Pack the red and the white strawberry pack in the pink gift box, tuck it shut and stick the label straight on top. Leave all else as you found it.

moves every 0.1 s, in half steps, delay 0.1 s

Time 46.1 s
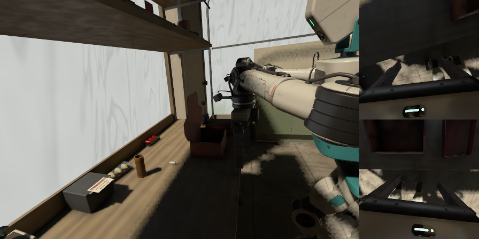C516 R579571475500600500548500588128e634521524 L547579386500600500548500587128e559522313

hold
R496496508502500503500e508488504 L492496503502500503500
R489492519505498511500e514474507 L478488510505502508500
R476484540509496521500e532474520 L454474521511506517500
R462474566515494533500 L427458534519508528500
R453466581520492542500 L408448541525510534500
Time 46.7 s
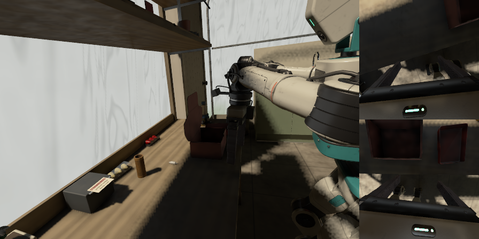C516 R577569480492600504547501588128e637517526 L542576389494600505550499586128e559522313

R447460587521492546500 L398440545527512537500
R445458588521492546500 L395438545529512541500
R447458590522492548500e563524530 L395436547527510542500
R449458586521494546500e564526528 L398438545526510540500
R452460584521494543500 L407440544527510537500
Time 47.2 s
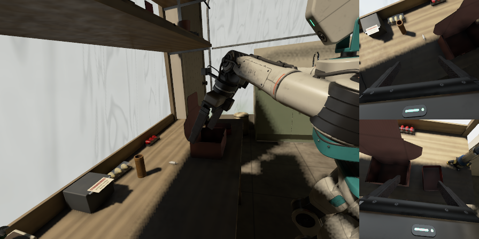C516 R561557506447582521539502592128e654519535 L512558402459585533560498580128e561522311

R462466566517494534500 L425452532522508531500e506502491
R475476543511496524500 L449468521514506522500
R487488523506498513500 L474482512508504512500
R496496508502500506500 L492494505
hold
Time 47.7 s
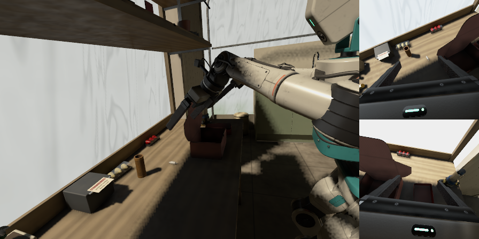C516 R554551519429565527535500594128e665523538 L497549409446570547565500576128e561522311

R500500500500500500500
hold
hold
R500494500 L500494500
R500480500e497482499 L500480500e502480499
R500464500e497468499 L500464500e502466499
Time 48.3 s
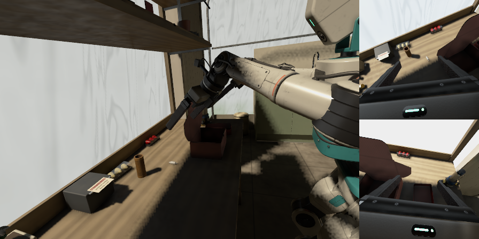C516 R554550519428564527535500594128e665523538 L497548409446570547565500576128e561522311

R502458499e497462499 L500458500e500464500
R502464499e500464500 L500466500e500464500
R500478500e500470500 L500478500e501468497
hold
hold
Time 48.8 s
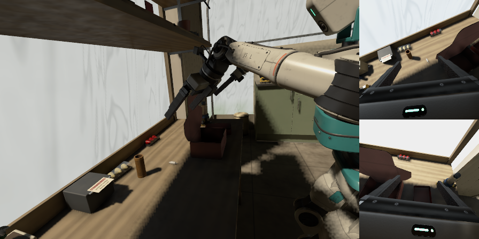C516 R554541519428564527535500594128e665514538 L497539409446570547565500576128e561513311

hold
hold
hold
R504510492492502498500 L502502496504494502488
R511524483478504495497 L505504490506488506460
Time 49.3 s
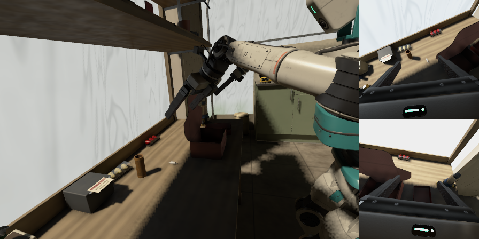C516 R554541519428564527535500594128e665514538 L497539409446570547565500576128e561513310

R520544468461506492500 L511508481510482508500
R527560454443508490494 L515510476514478507460
R535562441426514486500 L515510478513480506460
R539552432418520484500 L510506486508486504500
R536534431415524484500
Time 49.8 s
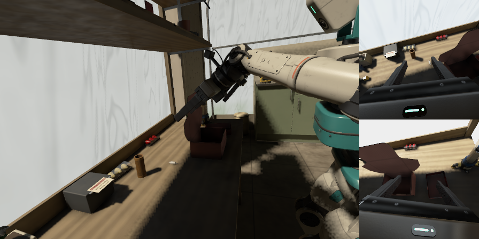C516 R559552510434575506542530586122e669519539 L500541404435562544553496584083e566515304

R531516434414526485495 L502502499
R524496439416528485500 L500502500500500500500
R519480445418530484500 L500500500
R510464453418532484500e532510501
R503454465417534483495
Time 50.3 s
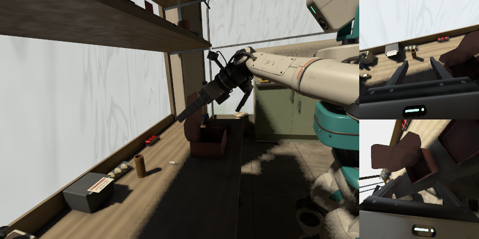C516 R567556491440567457566572520117e679526540 L501541403432560542550495587076e567515304

R496444476419534482500
R491436487419534482500
R488432496420534480500
R484430505419534479495
R481428515419532479500
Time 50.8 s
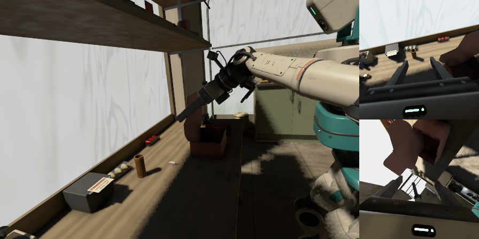C516 R566540486430536438571545446112e686528539 L500541403432560542550495587076e567516304

R479428523419532479500
R478432531418532477500
R478436539418530477494
R475440545418530477500
R474442548421530478495
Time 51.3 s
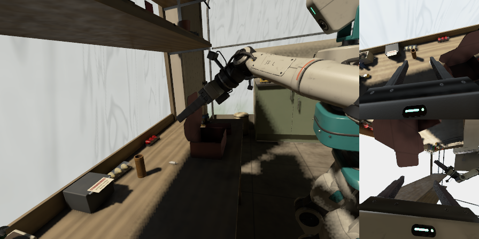C516 R560521493416505446551474418101e691528539 L500541403432560542550495587076e567516304

R476444544429528482500
R479446538436526487500
R480442539438528493497
R482426553430534498500
R487420564423538503497
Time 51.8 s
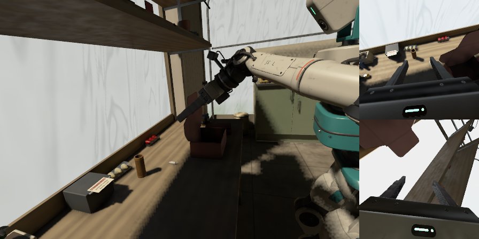C516 R554505505405490472524419446093e691520540 L500541403432560542550495587076e567516304

R496430560420534505500
R502446547415528505497
R508466531411522503500
R511488517412516500500
R514510503411512496500
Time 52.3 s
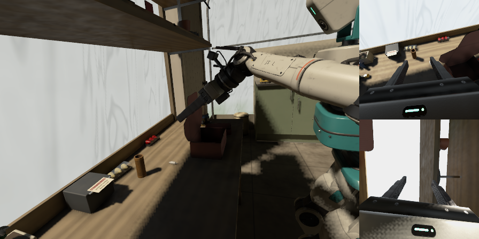C516 R553489518402482513519403515087e687513540 L500541403432560542550495587076e567516304

R515532490412512490495
R522548476412512486500
R531560463411514482497
R543574453415518477500
R555582445422522472500
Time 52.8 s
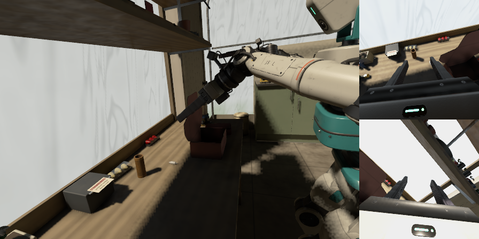C516 R559498514405511529518445581079e680510540 L500541403432560542550495587076e567516304

R566580445433524470500e471476495
R566570452445522471497e477476494
R549550465464518478500e481480496
R530532480481510486500
R513514491491504494500
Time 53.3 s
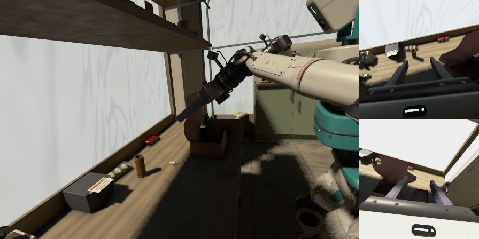C516 R575517501418550529529491595076e673505539 L501541403432560542550495587076e567516304

hold
hold
hold
hold
hold
B502500504
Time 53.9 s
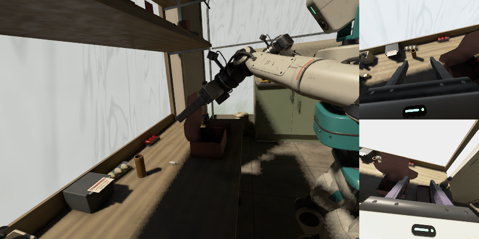C516 R577519499420553529530494595076e672505538 L500541403432560542550495587076e567516304

B506500513
B511500524
R497502499 L499502498 B516501535
B520501546
L498502497 B524501555
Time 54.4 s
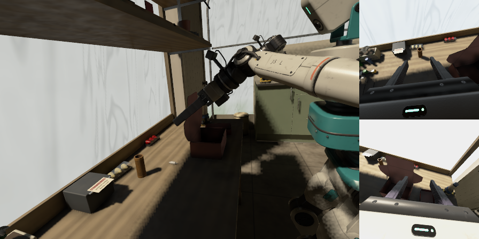C516 R564519494418553522522494597076e659505541 L496541392429560536542495591076e570516299

R497500499 B528501562
R497500499 L499500498 B530502568
B532502573
L501500497 B533503576
B534503577
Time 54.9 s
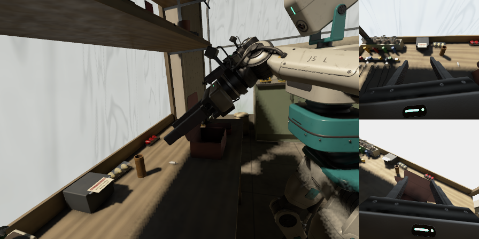C516 R529519472415553500497494600076e612505541 L490541355422560517518495598076e584516285

B534502576
B533502574
L500500500500498500500 B530502569
L500500500 B527502563
B524501556
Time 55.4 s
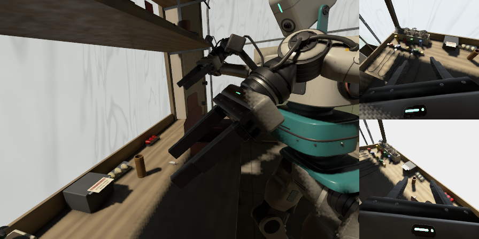C516 R500519441418553479471494596076e557505527 L493541318420560496492495600076e604516274

B521501547
B517501537
B512500526
L499498503 B506500515
R503500505 L499498506500502500500
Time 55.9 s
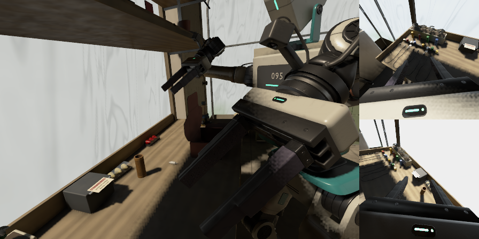C516 R486519417423553465455494589076e529505512 L500541295422560483475495597076e616516270

hold
hold
hold
hold
hold
R491510494503500501500
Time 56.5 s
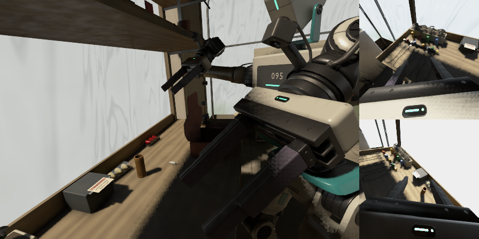C516 R487519417423553465455494589076e528505512 L500541295422560483475495597076e617516270

R477524487507498500500
R458544472513498498500
R441562465519496500500
R429576468527490497500
R424584483533486493500
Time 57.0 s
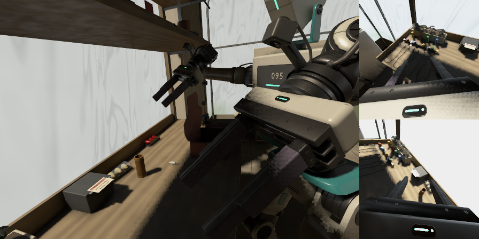C516 R476530411424558469452484586076e523508506 L500541295422560483475495597076e617516270

R428588511538482489500e491510487
R433588539541478485500
R445576569535478484500
R459568591530480483500
R470556603522482483500
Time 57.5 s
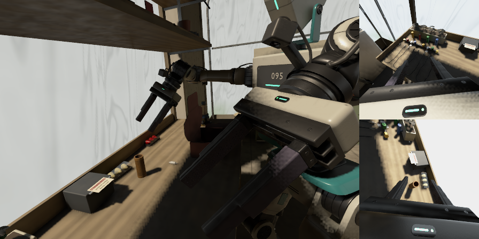C516 R458553420438575480435464567076e521512504 L500541295422560483475495597076e617516270

R479550607516482485500
R486546610512482485500
R490542612510484486500
R491540611508486487500e546504544
R493540610506486487500
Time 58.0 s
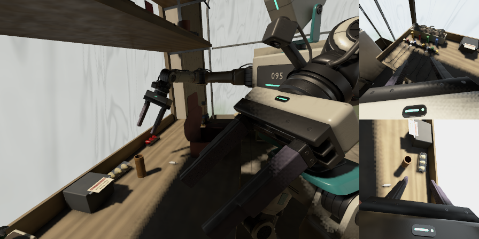C516 R454566450453586481420467550076e532516519 L500541295422560483475495597076e617516270

R494538611502488489500
R494538611500490493500
R496538610498490494500
R496540610496492493500
R495540609494494494500
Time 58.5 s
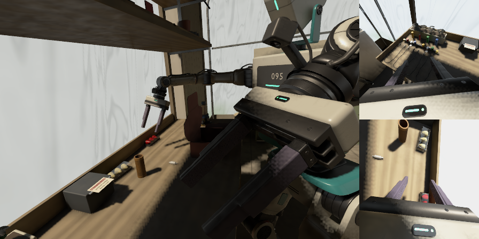C516 R452576478462590477413474542076e544519528 L500541295422560483475495597076e617516270

R495540609493496497500
R496538603493496497500
R496536593493498497500
R496526567
R496516541498500501500
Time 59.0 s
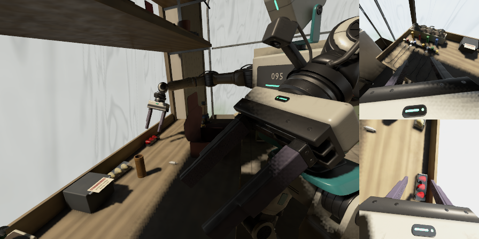C516 R451587507467589469410481540076e548521531 L500541295422560483475495597076e617516270

R498506518
R500502507500500500500
hold
hold
R497508499500500500497e494492499
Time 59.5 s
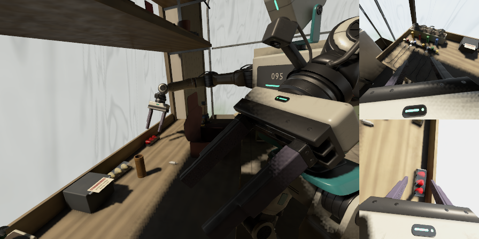C516 R451589512467589468410481540076e548522531 L500541295422560483475495597076e617516270

R496518501e492496496
R495524503
R493530504502500499497
R491530504
R492530503500500500497
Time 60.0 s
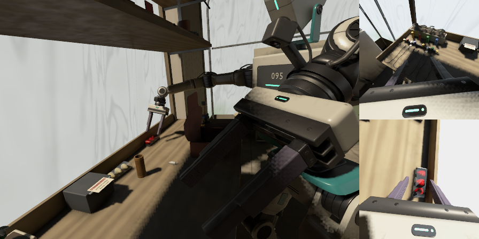C516 R449594513467589468410481540070e546522529 L500541295422560483475495597076e617516270

R495526503
R495520503501500502497
R498510501
hold
hold
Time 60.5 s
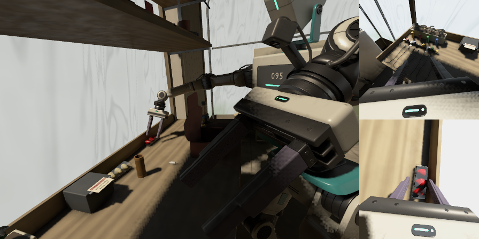C516 R448600514467589469410481540064e544524528 L500541295422560483475495597076e617516270

hold
R500504500
R500508500499500498500
R500510500
R500510500
R500512500
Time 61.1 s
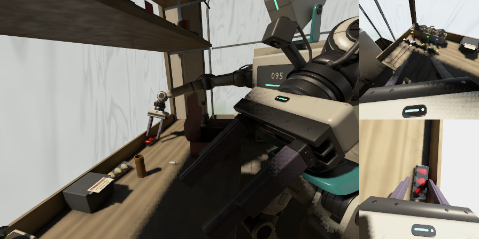C516 R448601514467589468410481540064e543525527 L500541295422560483475495597076e617516270

R500514500
R500518500
R500522500
R500502500499500498500
R503500498
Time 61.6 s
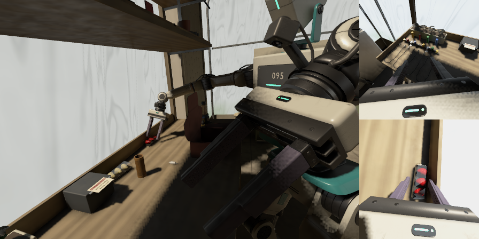C516 R448602514466588468411479540064e543525527 L500541295422560483475495597076e617516270

R500502500501500497500
R502502499
hold
hold
R502504499
R502504499499500496500
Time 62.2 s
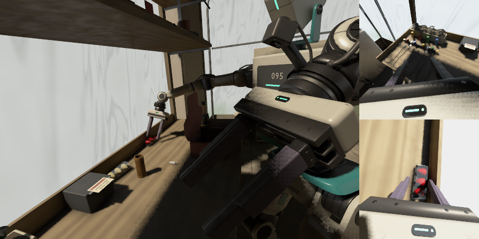C516 R448602514466589469410480540064e543525527 L500541295422560483475495597076e617516270

R500506500
R499510498
R500514500
R502518499
R498502501500500500500
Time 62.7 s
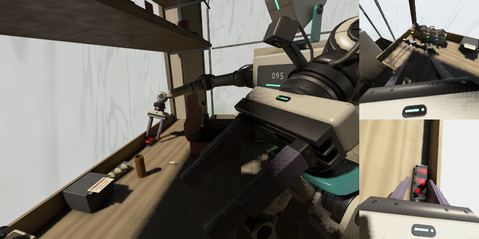C516 R447602514467589469410481540064e542526527 L500541295422560483475495597076e617516270

R500502500
R500502500
hold
hold
hold
R502504499499498496500
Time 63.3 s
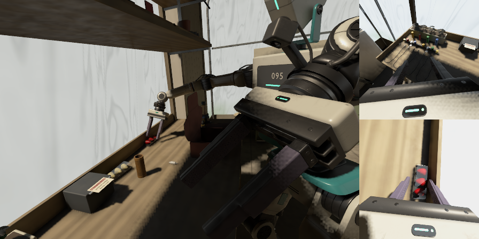C516 R447602514466589469411480540064e543525527 L500541295422560483475495597076e617516270

R503506498
R505506497
R509506496
R514506496
R516506495
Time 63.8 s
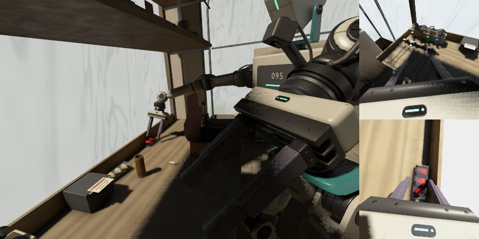C516 R448602514467589468410481540064e543525527 L500541295422560483475495597076e617516270

R516506495
R514506496
R512504497
R509500499
R503494501
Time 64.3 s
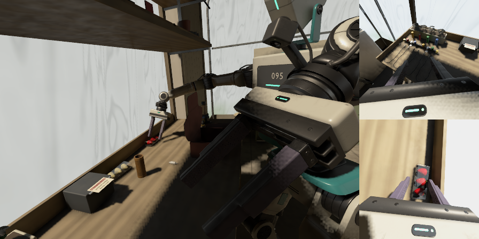C516 R451602512467589468410481540064e546525529 L500541295422560483475495597076e617516270

R494492502
R488492503
R489496502
R496498501
hold
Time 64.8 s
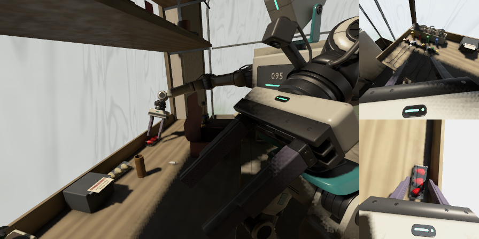C516 R450600513469589468410482540064e544525528 L500541295422560483475495597076e617516270

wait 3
R498502501
R497506502499500503500
R497510499
R499512498
R499512498
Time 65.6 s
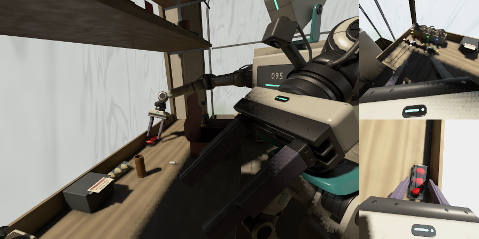C516 R449602513467589468410481540064e544525528 L500541295422560483475495597076e617516270

R500512500
R500510500
R499510498501500502500
R499512498
R500510500
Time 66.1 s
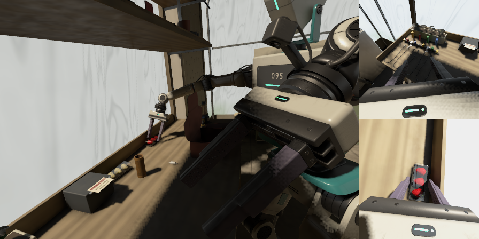C516 R449604513467589468410481540064e544526528 L500541295422560483475495597076e617516270

R500506500
hold
hold
R500500500500500500497
hold
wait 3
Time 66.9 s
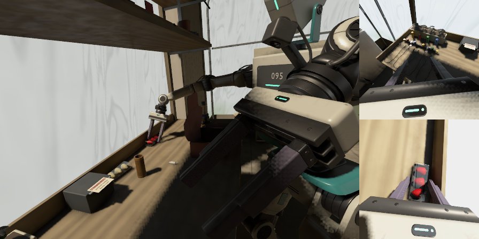C516 R449606513467589468410480540063e544527528 L500541295422560483475495597076e617516270

R500500500500500500497
hold
R500500500500500500497
hold
hold
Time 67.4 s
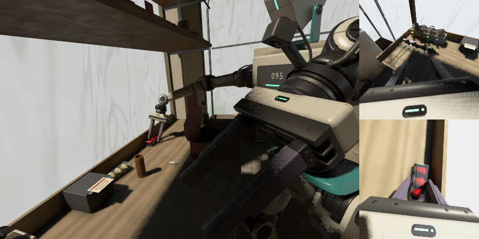C516 R449606513467589468410480540057e544527528 L500541295422560483475495597076e617516270

R500498500500500500497
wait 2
R500500500
hold
R500496500
R500482500
R500464500
R502444499
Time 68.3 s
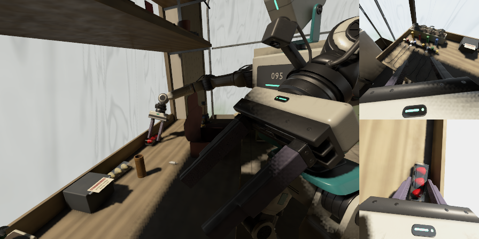C516 R449603513467589468410480539055e544526528 L500541295422560483475495597076e617516270

R512434492500504500500
R538436475500508500500
R565442460498512501500
R576444452498514501500
R580446450497514499500
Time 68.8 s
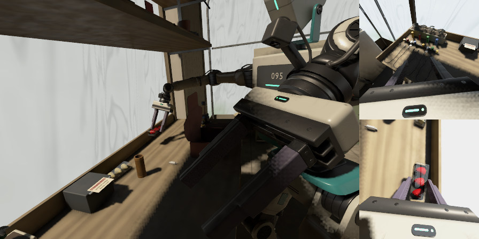C516 R459587507464589471414480546055e555520535 L500541295422560483475495597076e617516270

R574452452497514499500
R562460459499512498500
R543474472499508498500
R525484484
R512494492
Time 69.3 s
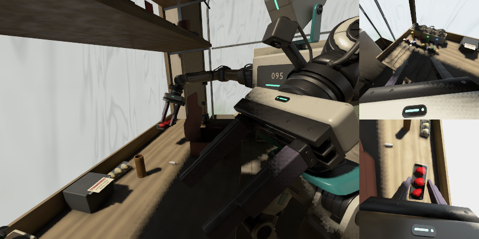C516 R474576497460588475419479555055e571516540 L500541295422560483475495597076e617516270

hold
hold
hold
B500500497
B500500489
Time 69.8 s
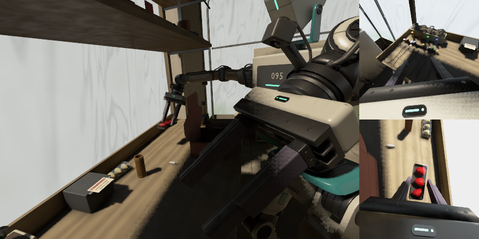C516 R476575496461588474419480555055e572516540 L500541295422560483475495597076e617516270

B500500480
R499500503 B500500472
R501500502 L498500501 B500500464
R501500502 B500500455
R501500502500502500500 L499500503 B500500448
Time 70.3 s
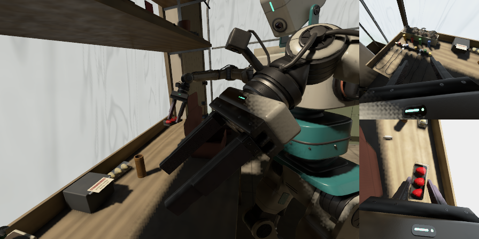C516 R484576508459588478424480562055e584516543 L491541305421560490483495598076e605516271

R501500502 B500500442
B500500436
B500500431
R501500502 L498500501 B500500427
B500500424
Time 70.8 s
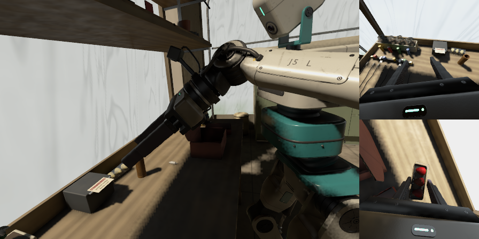C516 R510576535455588488441480578055e616516547 L470541337421560508506495600076e573516277

B500500421
B500500420
B500500419
B500500420
B500500421
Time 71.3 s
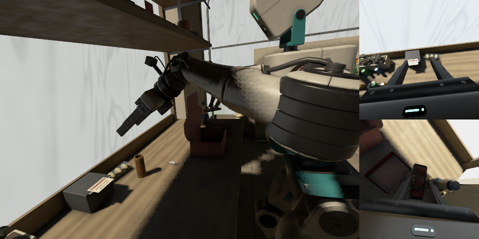C516 R558576563453588504470480593055e657516541 L454541389428560534539495592076e535516296

B500500424
B500500427
B500500432
B500500437
R499500498 B500500443
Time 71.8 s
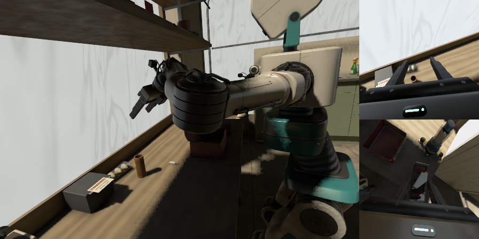C516 R599576573456588515495480598055e693516523 L454541431439560551561495579076e506516324

B500500450
L501500497 B500500457
B500500465
R498500501 B500500473
L499500498 B500500481
